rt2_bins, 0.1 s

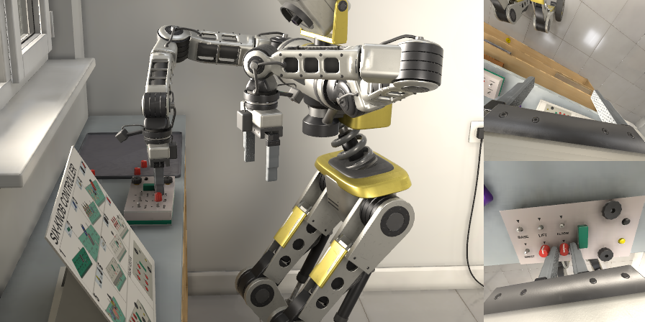R 445 -40 59, 0 1 -100, -16 -99 -1, 23. L 321 312 223, 0 0 -100, 0 100 0, 110. Base. Camera 830 1588 710, -33 -89 -33, -94 34 1

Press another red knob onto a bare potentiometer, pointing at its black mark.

0 128 128 128 128 128 128 183 128 128 128 128 128 128 0 128 128 128
